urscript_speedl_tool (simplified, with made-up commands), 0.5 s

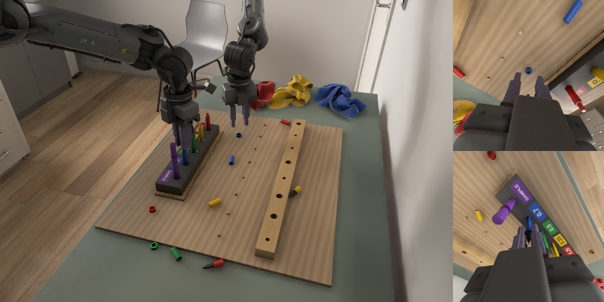R -119 510 745, 0 100 -1, -69 1 72, 14. L 31 559 927, 0 100 0, -98 0 -22, 31. Base. Camera 1426, -1 59 81, 100 1 0

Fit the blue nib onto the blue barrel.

right: speedl(in_tool([0.001, 0.001, 0.001, 0.00, 0.01, 1.32]), a=5)
right: rq_move(177)
left: speedl(in_tool([0.000, 0.000, 0.000, 0.00, 0.00, 0.00]), a=5)
left: rq_move(171)
set_base([0.000, 0.000, 0.000])
